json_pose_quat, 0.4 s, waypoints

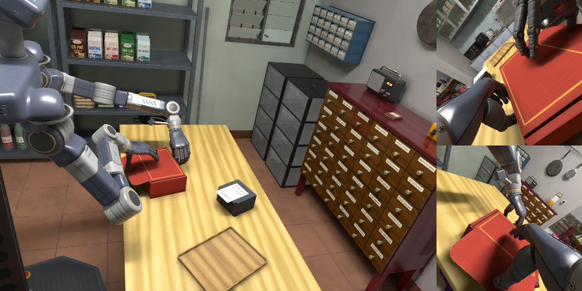R 426 11 918, 23 3 -97, 96 13 23, 96, tips 16 -9 122, 21 106 124, 4 106 125, -12 107 122, -28 104 102. L 600 35 873, 4 -17 -98, 13 98 -17, 29, tips 15 -25 124, 21 -69 125, 4 -69 125, -13 -69 122, -27 -72 109. Base. Camera 23 -1071 1727, 50 70 -51, 85 -50 15
{"right": {"position": [0.426, 0.011, 0.918], "rotation": [0.078, 0.653, 0.748, 0.089], "gripper": 0.096, "thumb": [0.016, -0.009, 0.122], "index": [0.021, 0.106, 0.124], "middle": [0.004, 0.106, 0.125], "ring": [-0.012, 0.107, 0.122], "little": [-0.028, 0.104, 0.102]}, "left": {"position": [0.600, 0.035, 0.873], "rotation": [0.023, 0.062, 0.994, -0.086], "gripper": 0.029, "thumb": [0.015, -0.025, 0.124], "index": [0.021, -0.069, 0.125], "middle": [0.004, -0.069, 0.125], "ring": [-0.013, -0.069, 0.122], "little": [-0.027, -0.072, 0.109]}, "base": [0.000, 0.000, 0.000]}

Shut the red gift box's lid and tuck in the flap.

{"right": {"position": [0.432, 0.009, 0.902], "rotation": [0.147, 0.640, 0.735, 0.168], "thumb": [0.015, -0.008, 0.123], "ring": [-0.013, 0.107, 0.122]}, "left": {"position": [0.600, 0.036, 0.873], "gripper": 0.030, "thumb": [0.015, -0.024, 0.124], "index": [0.021, -0.069, 0.126]}}
